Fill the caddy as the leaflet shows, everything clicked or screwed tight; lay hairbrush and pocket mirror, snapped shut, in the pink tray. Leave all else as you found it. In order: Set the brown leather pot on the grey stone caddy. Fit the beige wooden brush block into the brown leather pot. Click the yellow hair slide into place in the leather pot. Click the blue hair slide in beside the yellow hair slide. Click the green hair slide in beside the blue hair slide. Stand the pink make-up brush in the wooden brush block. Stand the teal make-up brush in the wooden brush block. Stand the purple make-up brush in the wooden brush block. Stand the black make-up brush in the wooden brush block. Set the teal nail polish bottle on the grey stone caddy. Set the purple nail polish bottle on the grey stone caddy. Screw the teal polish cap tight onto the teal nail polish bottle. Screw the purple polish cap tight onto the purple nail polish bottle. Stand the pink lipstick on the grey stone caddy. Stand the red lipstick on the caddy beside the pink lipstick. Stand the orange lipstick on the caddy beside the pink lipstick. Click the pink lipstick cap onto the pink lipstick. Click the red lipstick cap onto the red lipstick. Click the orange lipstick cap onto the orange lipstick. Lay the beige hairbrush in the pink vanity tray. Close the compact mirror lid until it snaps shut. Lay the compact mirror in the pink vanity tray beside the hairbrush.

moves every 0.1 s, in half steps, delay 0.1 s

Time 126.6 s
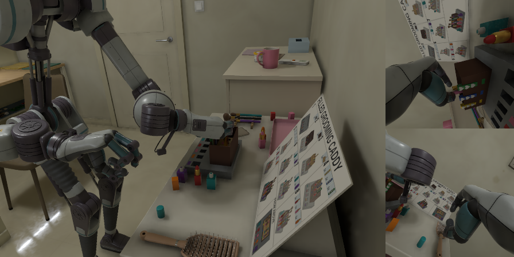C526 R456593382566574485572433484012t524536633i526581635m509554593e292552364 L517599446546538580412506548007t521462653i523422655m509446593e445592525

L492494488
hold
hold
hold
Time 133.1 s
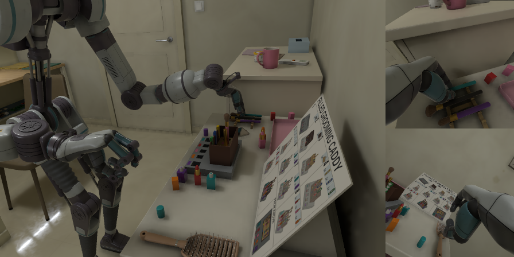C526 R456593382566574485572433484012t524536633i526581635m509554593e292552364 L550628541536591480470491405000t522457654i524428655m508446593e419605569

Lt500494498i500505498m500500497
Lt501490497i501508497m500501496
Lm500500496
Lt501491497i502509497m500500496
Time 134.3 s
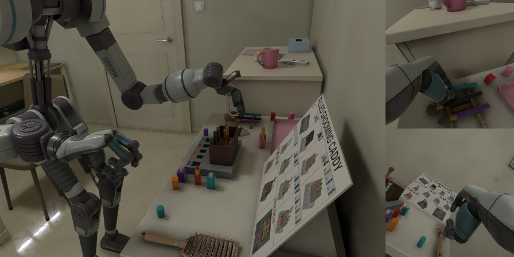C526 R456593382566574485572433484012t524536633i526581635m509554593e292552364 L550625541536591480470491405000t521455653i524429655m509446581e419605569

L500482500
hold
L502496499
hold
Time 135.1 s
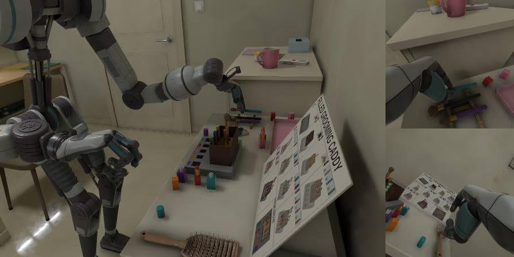C526 R456593382566574485572433484012t524536633i526581635m509554593e292552364 L550622541536591480470491405000t521455653i524429655m509445579e420605568

L486438493506504500500e518492511
L473430484511508504500
L454424471519516507500
L438426461525522511500
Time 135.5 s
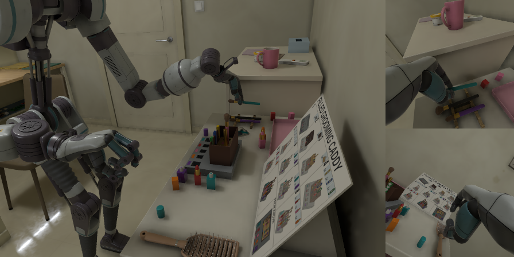C526 R456593382566574485572433484012t524536633i526581635m509554593e292552364 L546608539534592483466495406000t521455653i524429655m509445579e423604570

L427428457527524511500
L424428454529524510500e504502483
L424430454530524511500e490512445
L425430451529524512500e484516422
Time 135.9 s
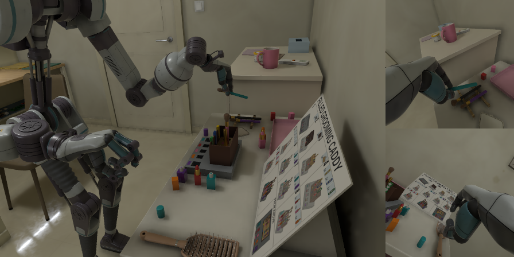C526 R456593382566574485572433484012t524536633i526581635m509554593e292552364 L531594531527596497451511414000t521455653i524429655m509445579e425603571

L425428451529524512500t502491498m500499499e477516404
L425430451530524511500e466518392
L424430454530522511500e464512389
L426430453530522511500e467506399
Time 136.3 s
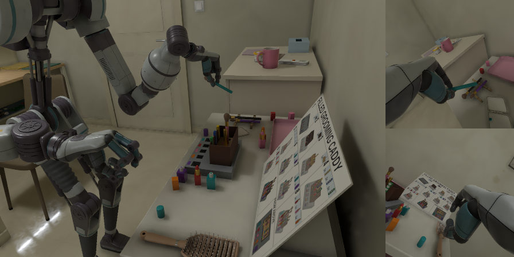C526 R456593382566574485572433484012t524536633i526581635m509554593e292552364 L516579523521597512436523427000t521455653i524429655m509444578e420607553

L430436452530524511500e474500414
L438442448532524510500e482498429
L448448447532524510500e491494440
L455456444530524511500e497492447
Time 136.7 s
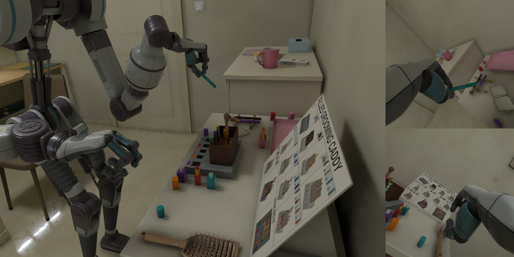C526 R456593382566574485572433484012t524536633i526581635m509554593e292552364 L502566513518594529423532444000t521455653i524429655m509444578e414607535

L465464440530522511500e504492455
L475472437530522511500e510490463
L486480434529524510500
L493486433527524511500
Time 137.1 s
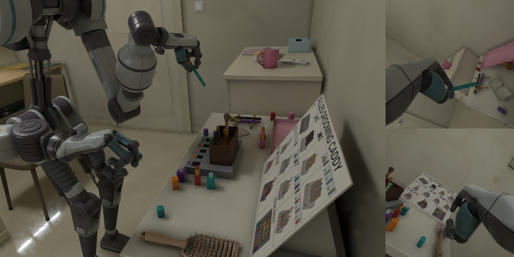C526 R456593382566574485572433484012t524536633i526581635m509554593e292552364 L495558502518587546413536465000t521455653i524429655m509444578e414605526

L502494431527524511500t503491497e527488482
L510500426527524511500e537486487
L522510424529524510500e545484494
L528516421529524510500e549482496
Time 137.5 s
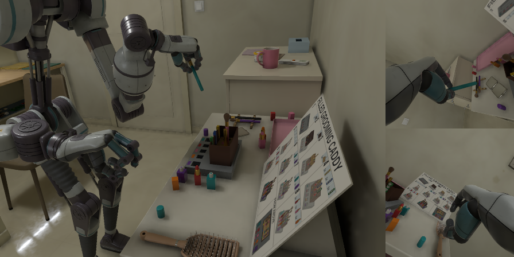C526 R456593382566574485572433484012t524536633i526581635m509554593e292552364 L496557488521577560407535489000t522455653i524429655m509444578e420603523

L533520422527524511500e553478497
L535520421526524509500e557474496
L536522419526524509500e560470496
L536524419525524511500e563468497
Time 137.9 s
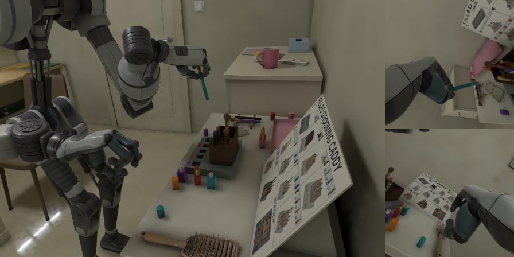C526 R456593382566574485572433484012t524536633i526581635m509554593e292552364 L503560472527564571405528511000t522455653i524429655m509444578e431598522

L538520421525526511500e566462494
L536522422525526511500e564462493
L533522425525524511500e558462488
L533526428523522509500e547464484
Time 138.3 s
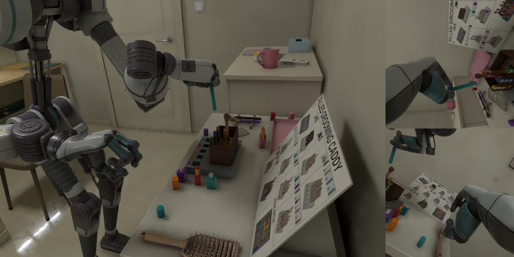C526 R456593382565574485572433484012t524536633i526581635m509554593e292552364 L510564455536551578407517532000t522455653i524429655m509444578e444591520

L529536436521522509500e535470489
L524548445518518509500e519482492
L516558463511512507500e500498497
L509562479504508505500
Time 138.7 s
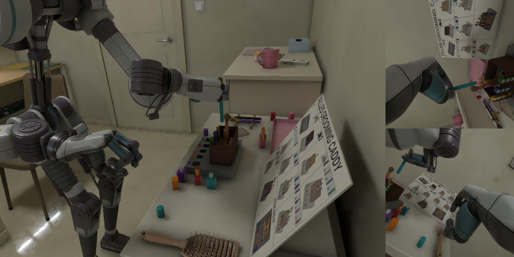C526 R456593382565574485572433484012t524536633i526581635m509554593e292552364 L516571443544540581411506545000t522455653i524429655m509444578e452584517

L504554492
L500544497
L500526500
hold
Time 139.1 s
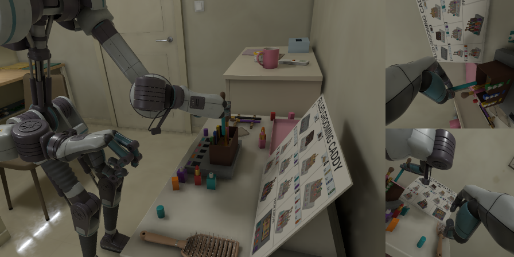C526 R456593382566574485572433484012t524536633i526581635m509554593e292552364 L517581441545540580412504547000t522455653i524429655m509444578e449586517

L500502500
hold
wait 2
L501516502
L501532502500502503500
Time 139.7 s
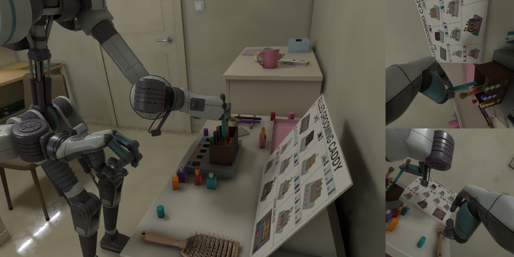C526 R456593382566574485572433484012t524536633i526581635m509554593e292552364 L517582441545541579412505547000t522455653i524429655m509444578e449587518

L500544503
L501542502
L500538500
L500530500
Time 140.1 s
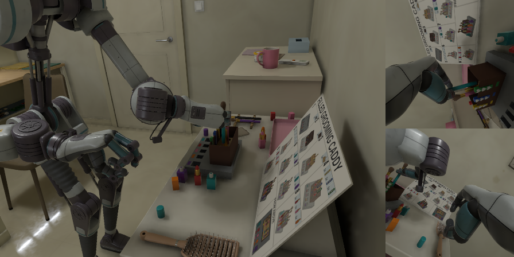C526 R456593382566574485572433484012t524536633i526581635m509554593e292552364 L517590442545541579412503548000t522455653i524429655m509444578e446589519

L500516500500500500500
L500506500
hold
hold
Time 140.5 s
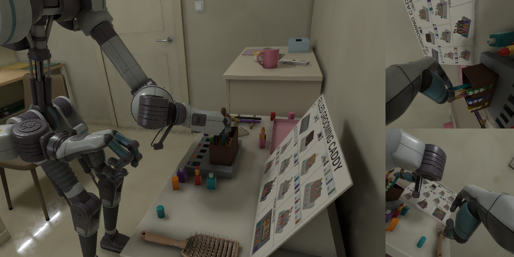C526 R456593382566574485572433484012t524536633i526581635m509554593e292552364 L517594441545541579412504548000t522455653i524429655m509444578e445590520

L500504500
L501506502502500499500
L500506503
Le506496500
L500504500500498500500
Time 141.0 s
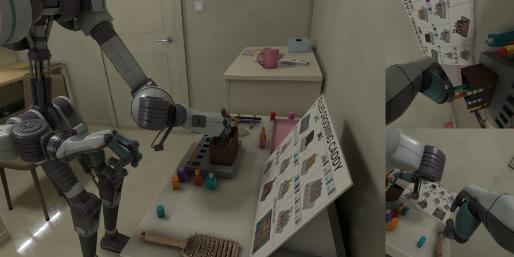C526 R456593382566574485572433484012t524536633i526581635m509554593e292552364 L517595442545540580412504548000t522455653i524429655m509444578e445590520

L500506500
L500510500
L500510500
L500508500
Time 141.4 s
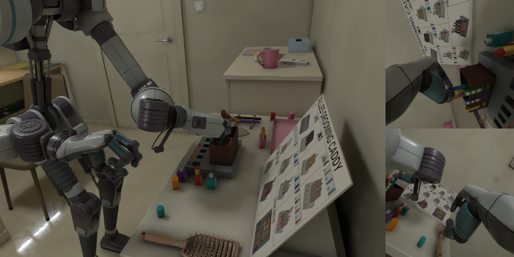C526 R456593382566574485572433484012t524536633i526581635m509554593e292552364 L517596442545540580412504547000t522455653i524429655m509444578e445590520

L499508498
L499508498
L500508500
hold
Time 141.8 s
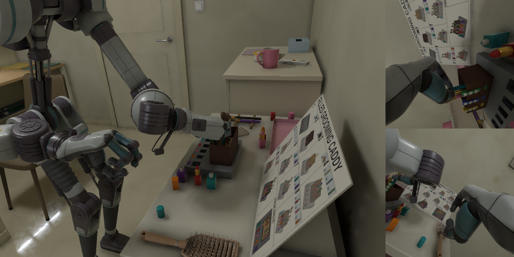C526 R456593382566574485572433484012t524536633i526581635m509554593e292552364 L517598442545540580412504547000t522455653i524429655m509444578e444591520

hold
hold
L500510500
L500518500
L500520500
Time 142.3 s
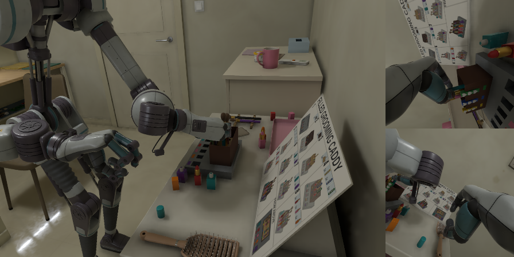C526 R456593382566574485572433484012t524536633i526581635m509554593e292552364 L517599442545540580412504547000t522455653i524429655m509444578e444591520

L500516500
hold
hold
L500500500
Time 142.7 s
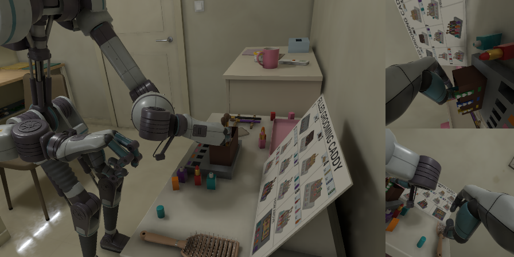C526 R456593382566574485572433484012t524536633i526581635m509554593e292552364 L517602442545540580412504547000t522455653i524429655m509444578e443592520

hold
Lt501493498i501506498
Lt500498499i500502499
Lt500501500i500499500
hold
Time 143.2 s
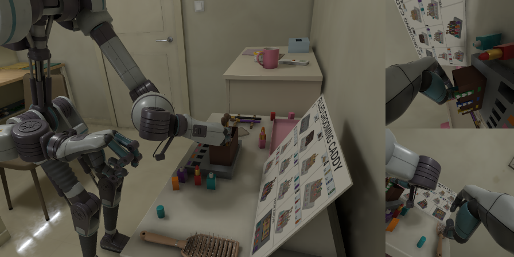C526 R456593382566574485572433484012t524536633i526581635m509554593e292552364 L517602442545540580412504547000t522456653i524428655m509444578e443592520

Lt500501500i500499500
hold
Lt500503500i499497500
Lt500503500i499497500
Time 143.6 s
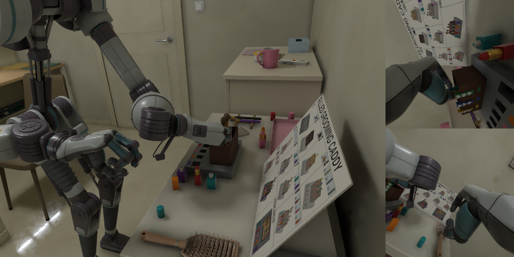C526 R456593382566574485572433484012t524536633i526581635m509554593e292552364 L517602442545540580412504547002t522458653i524427655m509444578e443592520

Lt500503500m500500502
Li500498500m500502508
Lt500501500m500501506
Li500499500m500501508
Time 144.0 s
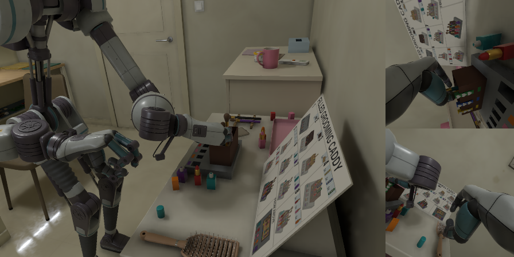C526 R456593382566574485572433484012t524536633i526581635m509554593e292552364 L517602442545540580412504547006t521461653i524423655m509445582e443592520

Lm500499505
Lt500501500m500499504
L499500498m500500503
L494494490m500500502e508494494
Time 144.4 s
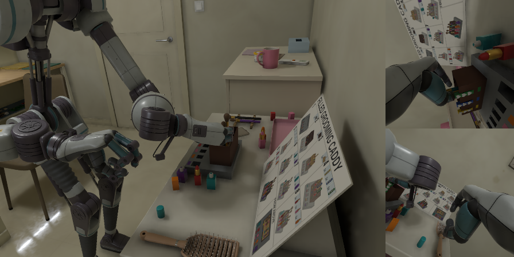C526 R456593382566574485572433484012t524536633i526581635m509554593e292552364 L517602442545540580412504547007t521461653i524422655m509445589e443592520

L489488481m500500502e521484488
L485480470m500500502e531474481
L484478466e534468479
L483480467m500501501e534468479
